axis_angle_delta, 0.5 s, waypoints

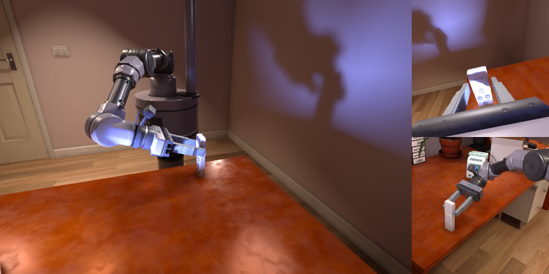R 438 418 847, -66 67 -34, 71 71 0, 52. Camera 963 692 1126, -84 -39 -38, -43 90 1

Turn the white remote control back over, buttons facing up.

position: 0.0 0.0 0.0; rotation: 0.38 0.93 -0.01 0.1; gripper: 3.3
